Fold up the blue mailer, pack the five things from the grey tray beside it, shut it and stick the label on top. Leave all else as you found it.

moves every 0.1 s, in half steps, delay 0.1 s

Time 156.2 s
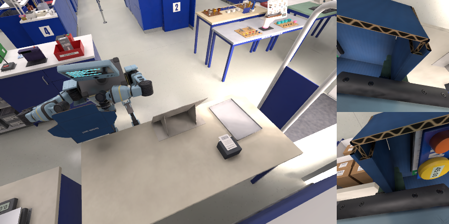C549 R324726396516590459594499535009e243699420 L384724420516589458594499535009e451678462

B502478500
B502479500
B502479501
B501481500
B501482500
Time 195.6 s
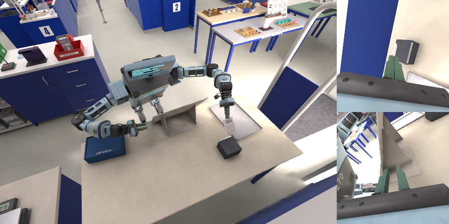C549 R449725412581540543537523410020e333712415 L590702414499554416479582553000e582695533

L512390545
L512390543502498498500e493456510
L510394542e490454507
L508410536500500500500
L507436528
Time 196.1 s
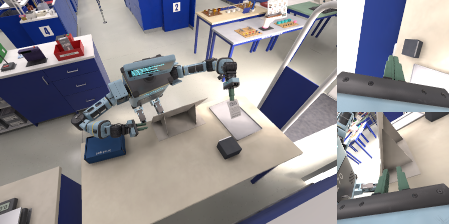C549 R449725412581540543537523410020e333712416 L592673427500555416479582553000e580684536

L505464514
hold
L500500498
hold
L500500500
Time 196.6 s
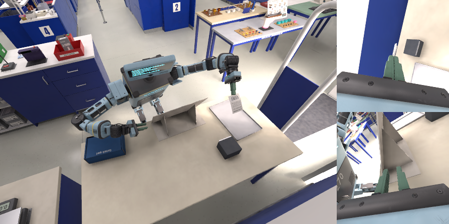C549 R449725412581540543537523410020e333712415 L593666430500555416479582553000e579681536

B499498499
B498494497
B496489494
B494485492
B492482490
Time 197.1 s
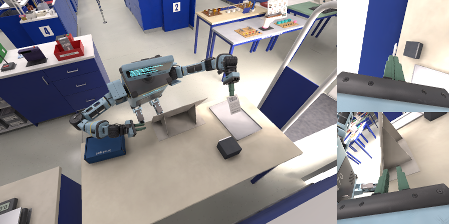C549 R444725411582540542535523409020e329712416 L589666427499554416480582554000e577681534

B490479488
B489475487
B488472485
B487469483
B486467482
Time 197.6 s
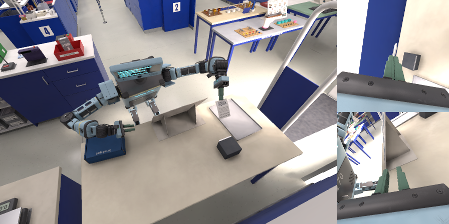C549 R424725409584540538531523408020e311712419 L569666418494554416482582555000e564681526

B485465481
B484464480
B484463480
B484463480
B484463480
